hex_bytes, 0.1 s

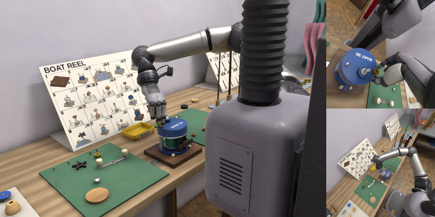R -27 320 748, 0 100 0, 30 0 -95, 14, tips 12 21 104, 13 58 105, 6 36 62, -9 34 55. Base. Camera 429, -2 35 94, 100 5 0

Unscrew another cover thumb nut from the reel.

7FE7FF7F9806800A7BD53800800800800800800800800800800800800800800800
